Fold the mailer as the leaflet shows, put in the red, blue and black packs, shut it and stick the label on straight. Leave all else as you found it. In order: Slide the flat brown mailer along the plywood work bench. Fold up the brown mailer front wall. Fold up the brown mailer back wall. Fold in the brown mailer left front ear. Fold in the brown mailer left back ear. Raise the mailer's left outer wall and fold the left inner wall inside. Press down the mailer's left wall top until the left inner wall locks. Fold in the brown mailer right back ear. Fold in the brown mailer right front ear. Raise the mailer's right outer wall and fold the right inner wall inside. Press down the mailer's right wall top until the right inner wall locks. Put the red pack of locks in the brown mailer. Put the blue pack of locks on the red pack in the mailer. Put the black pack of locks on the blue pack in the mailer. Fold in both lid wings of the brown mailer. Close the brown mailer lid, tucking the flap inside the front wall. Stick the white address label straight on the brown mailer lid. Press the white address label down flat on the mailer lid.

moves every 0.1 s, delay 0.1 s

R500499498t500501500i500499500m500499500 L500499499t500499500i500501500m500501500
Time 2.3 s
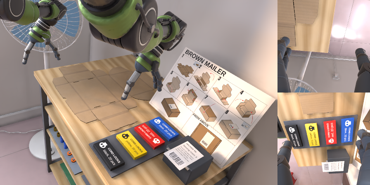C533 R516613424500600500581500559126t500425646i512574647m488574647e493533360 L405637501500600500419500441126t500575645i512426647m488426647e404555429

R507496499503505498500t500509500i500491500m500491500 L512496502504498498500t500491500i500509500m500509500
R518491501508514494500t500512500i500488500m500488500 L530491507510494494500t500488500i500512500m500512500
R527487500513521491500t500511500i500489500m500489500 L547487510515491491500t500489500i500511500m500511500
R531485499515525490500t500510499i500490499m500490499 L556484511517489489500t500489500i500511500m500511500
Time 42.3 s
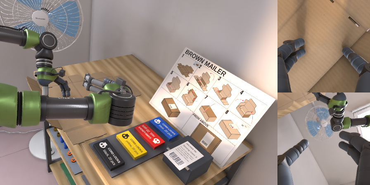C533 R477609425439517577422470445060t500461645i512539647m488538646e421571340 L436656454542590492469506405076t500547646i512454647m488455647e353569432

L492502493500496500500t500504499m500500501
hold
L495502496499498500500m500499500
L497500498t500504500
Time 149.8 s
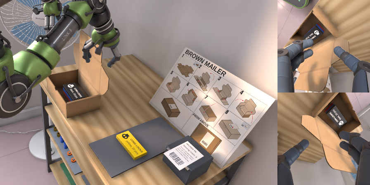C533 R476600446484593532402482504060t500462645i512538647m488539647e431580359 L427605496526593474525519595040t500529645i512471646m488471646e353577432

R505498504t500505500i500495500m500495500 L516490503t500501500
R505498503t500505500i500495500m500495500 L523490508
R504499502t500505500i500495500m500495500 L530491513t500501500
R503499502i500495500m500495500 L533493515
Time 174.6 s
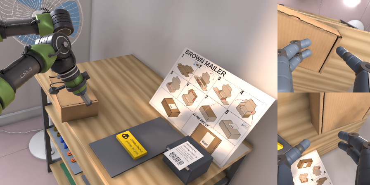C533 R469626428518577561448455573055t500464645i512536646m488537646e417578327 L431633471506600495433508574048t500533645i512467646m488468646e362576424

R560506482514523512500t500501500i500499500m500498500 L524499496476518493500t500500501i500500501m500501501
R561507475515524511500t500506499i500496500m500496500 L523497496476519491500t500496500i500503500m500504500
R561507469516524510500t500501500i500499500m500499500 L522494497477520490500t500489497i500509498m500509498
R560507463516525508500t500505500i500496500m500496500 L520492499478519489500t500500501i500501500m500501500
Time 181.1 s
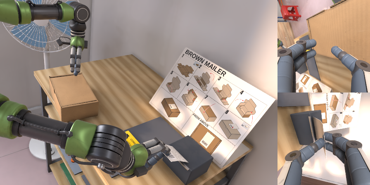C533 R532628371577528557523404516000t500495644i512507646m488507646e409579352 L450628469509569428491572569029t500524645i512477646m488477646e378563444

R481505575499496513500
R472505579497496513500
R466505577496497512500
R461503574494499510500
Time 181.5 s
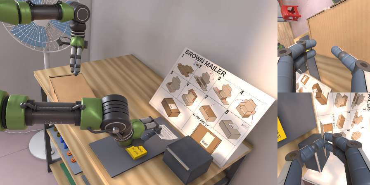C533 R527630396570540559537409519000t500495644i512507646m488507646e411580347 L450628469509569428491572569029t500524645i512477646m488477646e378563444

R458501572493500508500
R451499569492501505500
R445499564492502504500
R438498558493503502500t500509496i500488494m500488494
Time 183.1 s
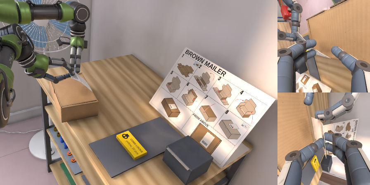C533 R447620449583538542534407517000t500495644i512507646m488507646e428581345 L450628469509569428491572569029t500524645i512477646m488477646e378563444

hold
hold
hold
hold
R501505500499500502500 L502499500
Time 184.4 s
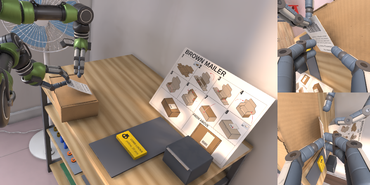C533 R444630448581541542536409519000t500494644i512507646m488507646e428581345 L454628466509569428491572569029t500524645i512477646m488477646e381561444

R494514497 L509504480
R496510498499500502500 L511507472
R497508498 L512510466
L507513470
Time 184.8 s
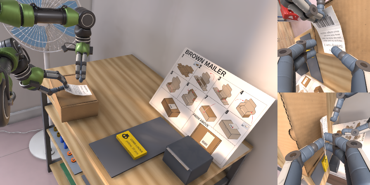C533 R442635447580543542538410520000t500494644i512507646m488507646e428581346 L457630459509569428491572569030t500524645i512477646m488477646e382562442

R498502499500500501500 L500514479
L496514489
R499500499 L496514495
L498512498
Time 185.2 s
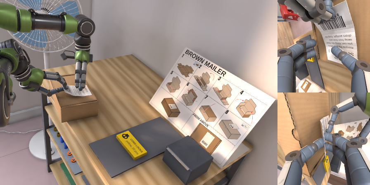C533 R442636447580544542539410520000t500494644i512507646m488506646e428581346 L458635452509569429491572569029t500523645i512477646m488477646e381564438

L498510498
L498508498t500505501
Lt500508502
Lt500510503
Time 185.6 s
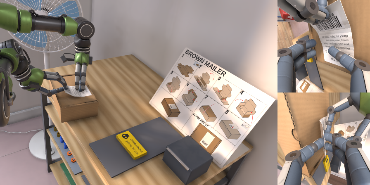C533 R442636447580544541539410520000t500494644i512507646m488506646e428581346 L458637453510569429491572569023t500517643i512477646m488477646e382563438

Lt500512504
Lt500513504
Lt500515504
L499503498t500516505
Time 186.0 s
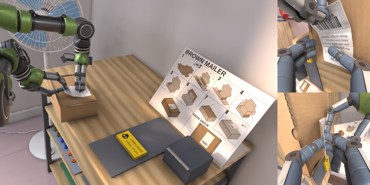C533 R442636447580544541539410520000t500494644i512507646m488506646e428581346 L458637452509569429491572569023t500517643i512477646m488477646e382563438

Lt500518505
R500498500t500504498i500494497m500494497 L499504498t500519505
R501496501t500501500i500500501m500500501 L499506498t500520504
R502494501t500499500i500502500m500502500 Lt500521504
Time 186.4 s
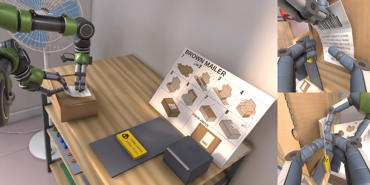C533 R442636447580544541539410520000t500493644i512507646m488506646e428581346 L458637452509569429491572569023t500518644i512477646m488477646e382563438

R502493501t500498500i500503500m500503500 Lt500523504
R501493501t500500499i500501499m500501499 Lt500524504
R501495501t500500499i500502500m500502500 Lt500525504
R501496501t500495499i500506500m500507500 Lt500527504
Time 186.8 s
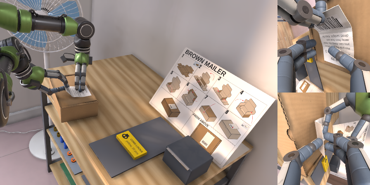C533 R443634448580544541539410520002t500489646i512509646m488508646e428581346 L458637452509569429491572569023t500518644i512477646m488477646e382563438

R500497500t500494499i500507500 Lt500528504
Rt500493499 Lt500529504
Lt500530504
Rt500498500 Lt500531504
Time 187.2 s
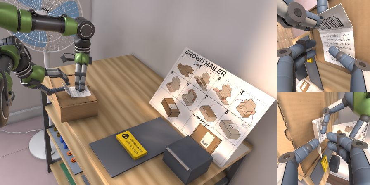C533 R443633448580544542539410520016t500481645i512515646m488515646e428581346 L458637452509569429491572569025t500519644i512477646m488477646e382563438

Lt500532504
Rt500501500 Lt500532504
R499500499t500502500 Lt500533503
R498500499m500501500 Lt500533503
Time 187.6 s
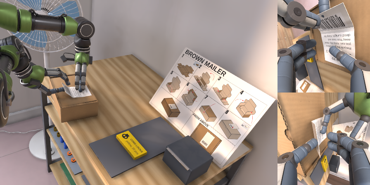C533 R443633448580544542539410520019t500479646i512516646m488515646e428581346 L458637452510569429491572569026t500520645i512477646m488477646e382563438

R496500498t500504499 Lt500534503
R495500497t500504499
R494500496t500505499 Lt500535502
R493500496
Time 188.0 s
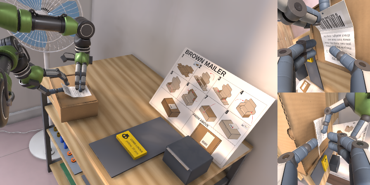C533 R442633447580544542539410520019t500480646i512516646m488516646e428581346 L458637452509569429491572569026t500520645i512477646m488477646e382563438

R492499496t500506498 Lt500536502
R491499495t500507498 Lt500537502
R490498495
R487498493
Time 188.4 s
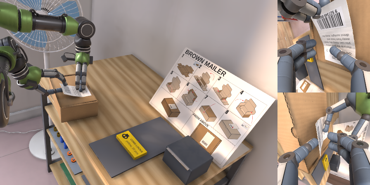C533 R440634446580543542539410520018t500481646i512516646m488516646e428581345 L458637452509569428491572569026t500521644i512477646m488477646e383563439

R482496490t500505498 L496509498
R485498491t500499500
R491499495t500497501
hold
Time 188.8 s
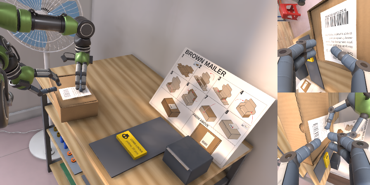C533 R435633443580544542539410520013t500485645i512516646m488516646e429581345 L458636452510570429492572569028t500523645i512477646m488477646e382563438

hold
hold
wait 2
R501501502
hold
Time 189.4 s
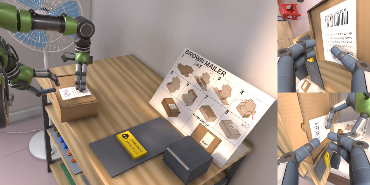C533 R434633443580544542539410520015t500483646i512516646m488516646e429581344 L458636452510570429492572569028t500523645i512477646m488477646e382563438

R501501502
hold
hold
R503491497 L496510499
R506483494499499501500t500502500i500498500m500498500
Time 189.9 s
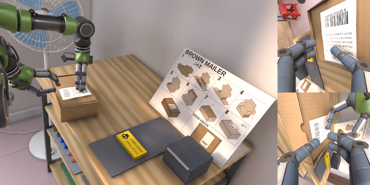C533 R435633443580544542539410520015t500483646i512516646m488516646e429581345 L458636452510570429492572569028t500523645i512477646m488477646e382563438

R509485497495493505500t500504499
R511494502491485511500t500504500 L496509499
R515505508486477517500t500503499
R518511512484473520500t500506498i500496499m500496499
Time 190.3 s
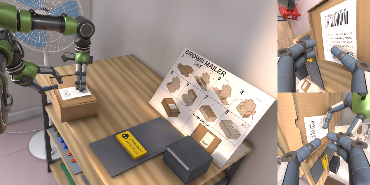C533 R437629443571553546543415530010t500487645i512514646m488514646e430580341 L459636452510570429492572569029t500523645i512477646m488477646e382563438

R520516514488479515500t500501500i500501500m500501500
R520519514494488509500t500504499i500497499m500497499
R516520511498495503500t500498502i500499501m500498501
R511519508t500502500i500498500m500498500
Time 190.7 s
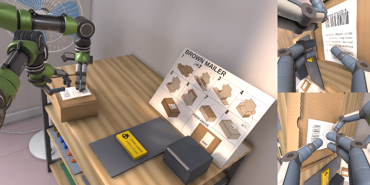C533 R444635447550569552548428550005t500490644i512512646m488513646e427580340 L459636452510570429492572569029t500523645i512477646m488477646e382563438

R505515503t500507497i500494498m500494498 Lt500533502
R500511501t500499500i500499500m500499500
R495506497
R490503495 L496508499
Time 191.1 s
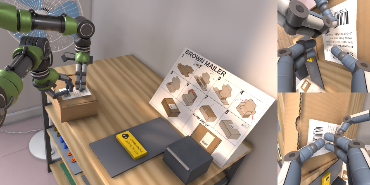C533 R446640448549569553547428550000t500493643i512509645m488509645e427581342 L459636452510570429492572569029t500523645i512477646m488477646e382563438

R490503495t500494502 L496505499
R493503496t500493503 L496502499
R497503498t500492503 L496499498500501501500
R498504499t500491503 L494496498
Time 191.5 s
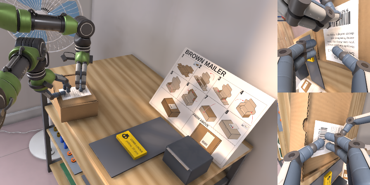C533 R443640447550569553547427550000t500493644i512510646m488510646e427581341 L459635452510569429492572569032t500527646i512477646m488477646e382563438

Rt500490503 L488498495500501501500t500527501
Rt500489504 L481501492t500523500
Rt500488504 L481506492t500517500
Rt500487504 L484510493t500513500
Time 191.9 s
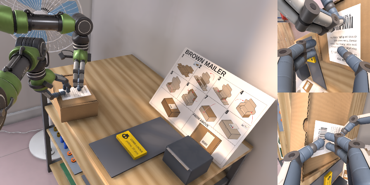C533 R443640447549569553548428551001t500493644i512510646m488510646e427581341 L456633450509570429493571570043t500537647i512477646m488477646e379566436

R499504499500500500500t500486504 L490513495t500510501
Rt500485505 L493514496t500508501
Rt500485505 L496513497t500507502
Rt500484505 L499511497t500507502
